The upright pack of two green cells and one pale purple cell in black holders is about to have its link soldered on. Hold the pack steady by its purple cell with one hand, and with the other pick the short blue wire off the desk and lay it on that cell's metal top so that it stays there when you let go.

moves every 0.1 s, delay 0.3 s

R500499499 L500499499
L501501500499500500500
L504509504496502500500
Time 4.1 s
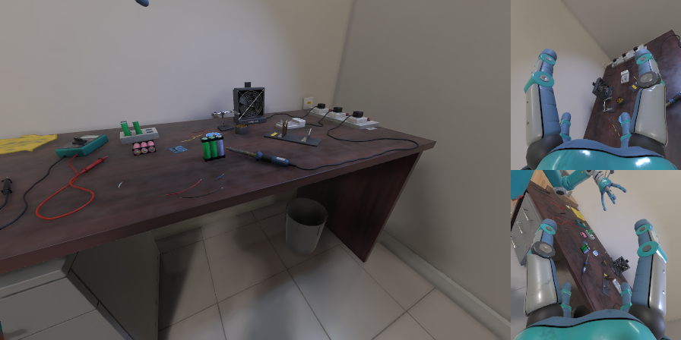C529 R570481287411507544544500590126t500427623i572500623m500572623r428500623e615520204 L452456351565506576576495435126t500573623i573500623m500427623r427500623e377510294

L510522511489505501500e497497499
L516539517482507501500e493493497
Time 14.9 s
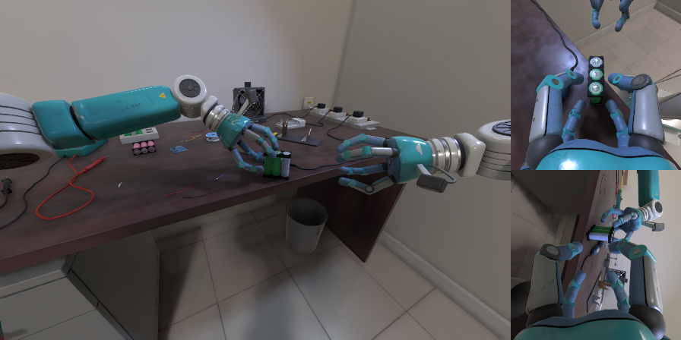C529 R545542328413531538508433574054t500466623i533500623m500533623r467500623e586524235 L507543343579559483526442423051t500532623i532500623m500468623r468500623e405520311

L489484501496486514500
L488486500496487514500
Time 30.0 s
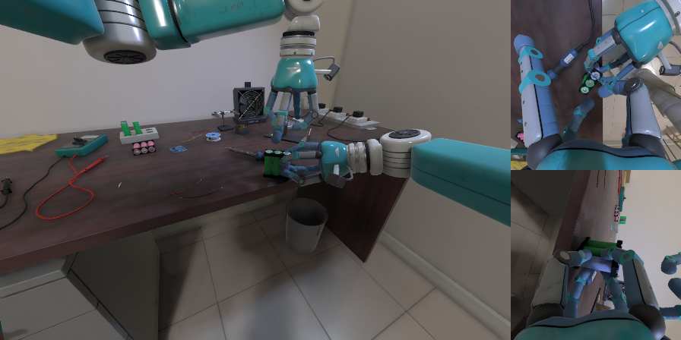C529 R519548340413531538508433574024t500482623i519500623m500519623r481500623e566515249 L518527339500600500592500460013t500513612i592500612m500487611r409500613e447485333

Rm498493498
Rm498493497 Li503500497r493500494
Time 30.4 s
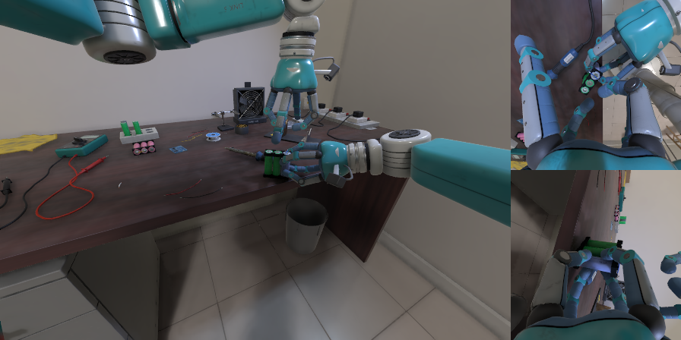C529 R519548340413531538508433574024t500482623i519500623m500519623r481500623e566515249 L518527339500600500592500460013t500513612i592500612m500487611r410500614e447485333

Rm498493497 Lt500546513i486500509m500455514r517500511
Rm498493497 Lt500548506i483500509m500453507r520500511
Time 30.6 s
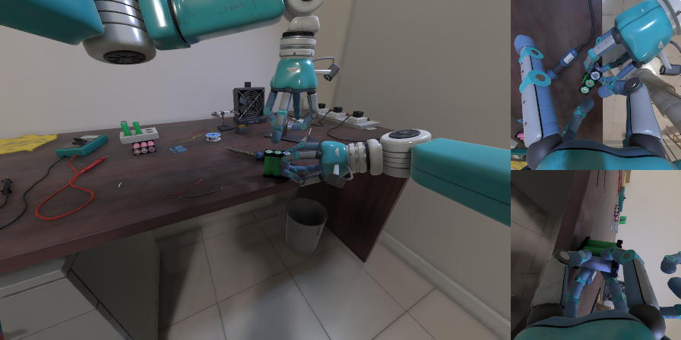C529 R519548340413531538508433574024t500482623i519500623m500519623r481500623e566515249 L518527339500600500592500460013t500513612i592500612m500487611r406500611e447485333

Rm498493497 Lt500533499m500463499r515500508
Rm498493497 Lt500518496m500479496
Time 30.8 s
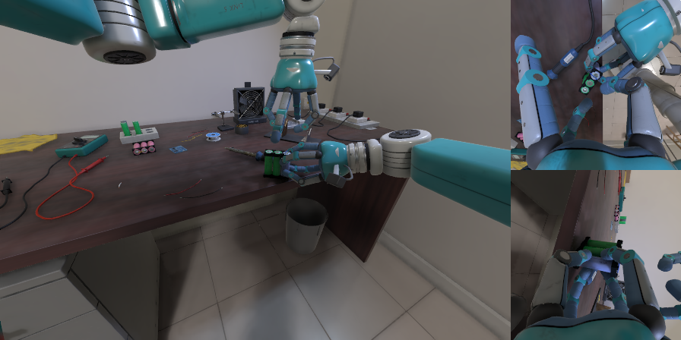C529 R519548340413531538508433574023t500482623i519500623m500519623r481500623e566515249 L518527339500600500592500460029t500522618i590500614m500479617r407500611e447485333

Ri494500498m498493497 Lt500507498
Rm498493497
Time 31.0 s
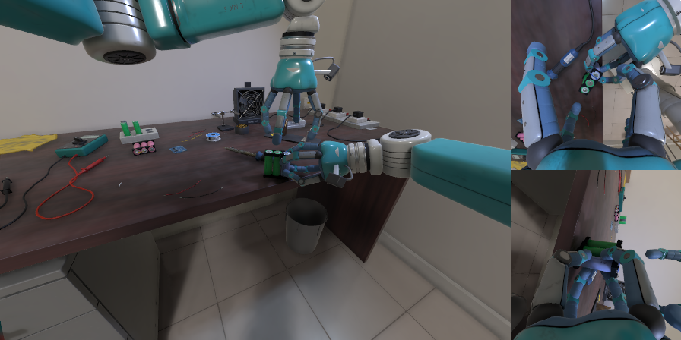C529 R519548340413531538508433574023t500482623i519500623m500519623r481500623e566515249 L518527339500600500592500460094t500555627i580500620m500448627r419500619e447485333

Rt500504498i496500498m499495498r505500498 L499499499t500496500i494500500m500503499r505500500
Rt500501499i498500499m499498499r502500499 L495499500501501497500t500487500i486500501m500512500r512500500
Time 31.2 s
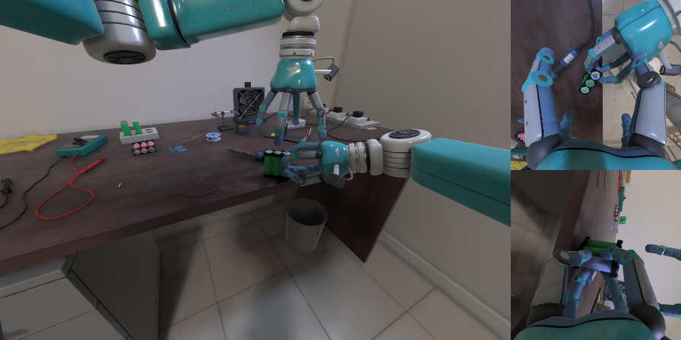C529 R519548340413531538508433574023t500482623i519500623m500519623r481500623e566515249 L518527339500600500592500460121t500568625i575500622m500433625r425500622e447485333

Rt500499500i501500500m500501500r499500500 L491500501501503494500i487500500m500512500r512500500
Rt500498500i502500500m500502500r498500500 L489501502501506490500t500490500i488500500m500511500r511500500
